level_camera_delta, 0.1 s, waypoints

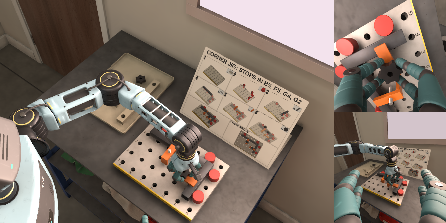R 12 871 277, 16 15 98, 99 2 -16, 112, tips 19 -66 131, 19 66 131, -19 66 131, -19 -66 131. L 61 1099 542, 0 100 0, -90 0 -44, 20, tips 20 17 130, 19 -19 130, -19 -18 130, -19 18 130. Base. Camera 1192, 0 81 59, 100 0 0

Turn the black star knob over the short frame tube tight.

R501500500 L500499499499542500486t499476488i500536478m500537478r500464478 B500500500
